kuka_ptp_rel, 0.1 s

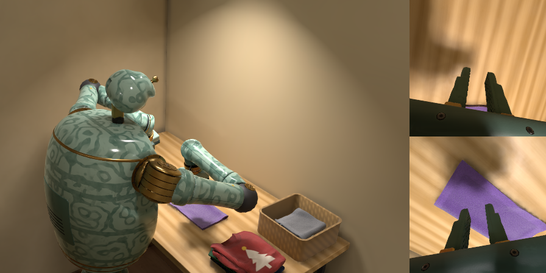R joints 73 18 -79 116 108 -130 88, 391 -26 122, 15 -1 -99, -76 63 -12, 24. L joints 110 63 -117 139 97 -107 22, 382 304 150, 26 28 -93, 97 -5 25, 24. Torso joints 319. Base. Camera -548 -1109 1041, 60 68 -42, 76 -64 6

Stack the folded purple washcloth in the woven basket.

R: PTP_REL {A1 0.65, A2 -0.69, A3 -0.12, A4 -1.16, A5 0.82, A6 0.74, A7 2.67}
L: PTP_REL {A1 0.69, A2 2.17, A3 -0.56, A4 0.29, A5 0.46, A6 -1.78, A7 -1.54}
